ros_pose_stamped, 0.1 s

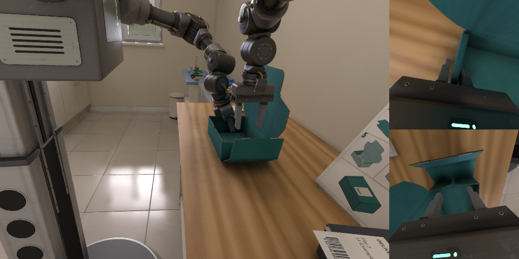R 499 -18 138, 3 -1 -100, -100 1 -3, 58. L 545 226 25, 42 7 -91, -5 -99 -10, 20. Base. Camera 211 -578 366, 20 90 -39, 98 -19 5
right_pose: {position: {x: 0.4987, y: -0.0180, z: 0.1379}, orientation: {x: -0.702, y: 0.712, z: -0.012, w: 0.006}}
right_gripper: {position: 0.0580}
left_pose: {position: {x: 0.5455, y: 0.2262, z: 0.0249}, orientation: {x: -0.976, y: 0.033, z: -0.212, w: 0.042}}
left_gripper: {position: 0.0199}
base: {forward: 0.0000, left: 0.0000, turn_left: 0.000}

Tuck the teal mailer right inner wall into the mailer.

right_pose: {position: {x: 0.5011, y: -0.0329, z: 0.1527}, orientation: {x: -0.775, y: 0.630, z: -0.047, w: 0.012}}
left_pose: {position: {x: 0.5473, y: 0.2268, z: 0.0181}, orientation: {x: -0.972, y: 0.025, z: -0.228, w: 0.050}}
left_gripper: {position: 0.0195}
base: {forward: -0.0001, left: 0.0000, turn_left: 0.001}
